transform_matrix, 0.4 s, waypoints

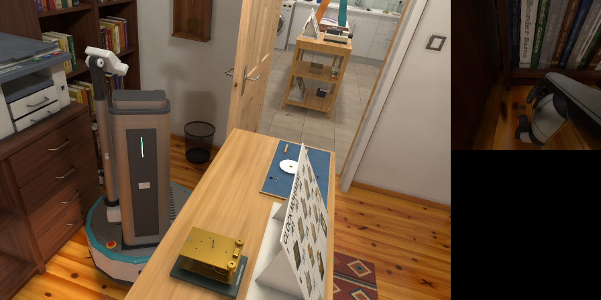R 519 367 33, -27 42 -87, 80 60 4, 18, tips 24 38 155, 24 94 157, 9 61 106, -14 57 94, -30 55 85. Base. Camera -1295 -7 1537, 80 -25 -54, -23 -97 10
matrix: -0.540 0.796 -0.273 0.519 0.680 0.604 0.415 0.367 0.496 0.038 -0.868 0.033; gripper: 0.018; thumb: 0.024 0.038 0.155; index: 0.024 0.094 0.157; middle: 0.009 0.061 0.106; ring: -0.014 0.057 0.094; little: -0.030 0.055 0.085
base: 0.000 0.000 0.000

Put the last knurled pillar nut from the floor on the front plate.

matrix: -0.548 0.791 -0.271 0.509 0.674 0.610 0.417 0.385 0.495 0.046 -0.868 -0.004; thumb: 0.023 0.039 0.155; middle: 0.009 0.062 0.106; ring: -0.015 0.057 0.094; little: -0.029 0.055 0.085
